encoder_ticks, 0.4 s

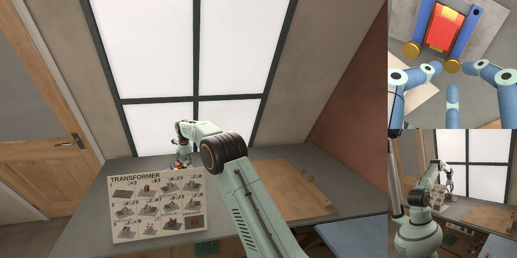R joints -16 51 59 -1 67 90, 628 179 134, -1 0 -100, 29 -96 0, 31, tips 0 -24 147, 21 11 147, -20 12 147. Torso joints 321. Base. Camera 57 198 734, 84 -11 -53, -13 -99 0
1867,2634,2714,2035,2805,3069,31,0,-24,147,21,11,147,-20,12,147,321,0,0,2048

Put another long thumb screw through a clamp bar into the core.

1905,2569,2789,2037,2794,3003,40,0,-28,147,25,14,147,-24,14,147,321,0,0,2048
